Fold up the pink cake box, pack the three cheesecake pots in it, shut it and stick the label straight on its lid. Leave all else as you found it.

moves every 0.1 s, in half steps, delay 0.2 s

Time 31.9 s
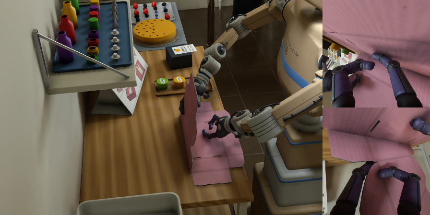C536 R507794637444550434563474427000t500503644i500512608e575746728 L528809621440560553468543415000t500497645i500488608e569735535

R528508502497500510500t500504498
R512502501498500502500t500504498i500499500 Lt500516507
R494494500500500494500 Lt500517507
R478490498505498486500
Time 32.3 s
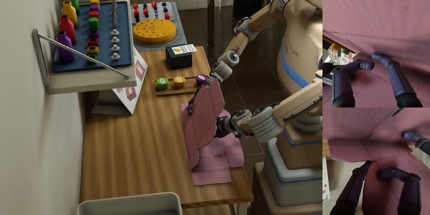C536 R514796637438541433565479427000t500501646i500512608e585752732 L528809621440560553468543415000t500497645i500488608e569735535

R456490496508496477500 Lt500518507
R440492495508496471500t500503498 L502512496
R436500497511494467500t500501499 L501502490t500518507
R440508499511494467500t500499500 L497490482498500496500t500518507
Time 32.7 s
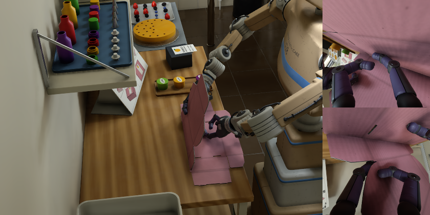C536 R507794637445550433563473427000t500504644i500511608e579748730 L528809621440560553468543415000t500498645i500488608e569735535

R451512514509500467500t500498501 L494484469496498480500t500517506
R467514529507506468500t500497501 L495484465493498463500
R482510547506510470500t500497502 L497488464492496453500t500510503e480446494
R493506556506514470500 L497494464490496447500t500504502e477446510
